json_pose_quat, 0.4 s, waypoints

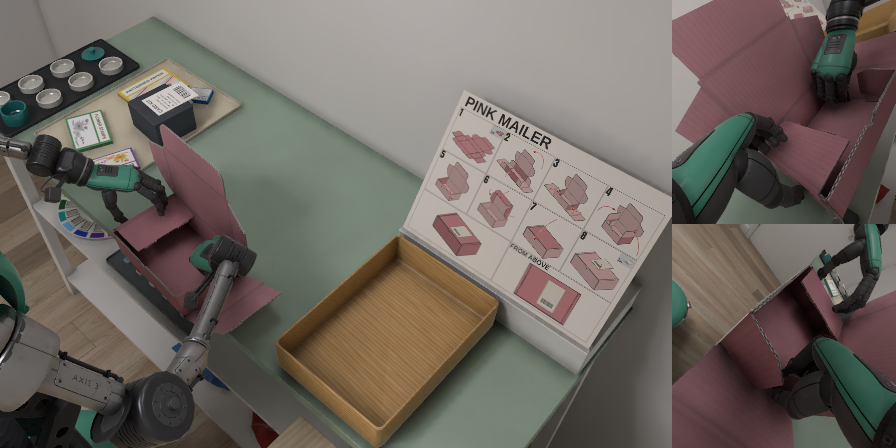R 458 -98 819, 25 1 -97, -4 100 0, 0, tips 16 36 124, 20 49 125, 4 50 124, -12 53 121, -27 48 109. L 439 106 879, 14 -27 -95, -76 58 -27, 64, tips 15 -8 125, 21 -86 125, 4 -87 124, -13 -85 121, -28 -89 109. Base. Camera -13 -837 1947, 49 44 -75, 67 -74 0
{"right": {"position": [0.458, -0.098, 0.819], "rotation": [0.124, -0.018, 0.992, 0.001], "gripper": 0.000, "thumb": [0.016, 0.036, 0.124], "index": [0.020, 0.049, 0.125], "middle": [0.004, 0.050, 0.124], "ring": [-0.012, 0.053, 0.121], "little": [-0.027, 0.048, 0.109]}, "left": {"position": [0.439, 0.106, 0.879], "rotation": [0.003, -0.429, 0.890, -0.153], "gripper": 0.064, "thumb": [0.015, -0.008, 0.125], "index": [0.021, -0.086, 0.125], "middle": [0.004, -0.087, 0.124], "ring": [-0.013, -0.085, 0.121], "little": [-0.028, -0.089, 0.109]}, "base": [0.000, 0.000, 0.000]}

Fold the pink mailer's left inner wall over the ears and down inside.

{"right": {"position": [0.458, -0.099, 0.821], "rotation": [0.120, -0.020, 0.993, -0.001], "thumb": [0.016, 0.049, 0.119], "index": [0.020, 0.039, 0.121], "middle": [0.004, 0.050, 0.123]}, "left": {"position": [0.441, 0.098, 0.870], "rotation": [0.023, -0.334, 0.937, -0.096], "gripper": 0.037, "thumb": [0.016, -0.028, 0.122], "index": [0.021, -0.074, 0.125], "middle": [0.004, -0.079, 0.124], "ring": [-0.013, -0.080, 0.122], "little": [-0.028, -0.082, 0.109]}}
